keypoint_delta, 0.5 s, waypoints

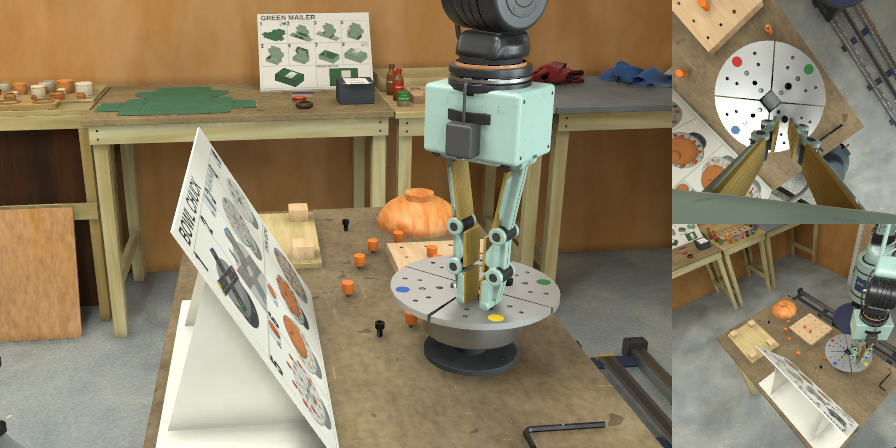R 168 387 863, 1 100 0, 76 -1 -65, 18. Base. Camera 507, 0 34 94, 100 1 0

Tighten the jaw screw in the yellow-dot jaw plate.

R506500498495501481504501519 B500500500
